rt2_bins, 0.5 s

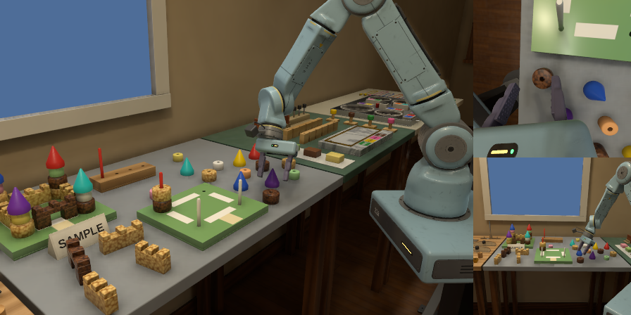R 501 -40 75, 20 46 -87, 91 -41 -1, 55. Camera 609 892 439, -4 -94 -33, -100 4 1

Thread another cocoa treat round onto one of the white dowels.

0 129 128 117 128 128 128 59
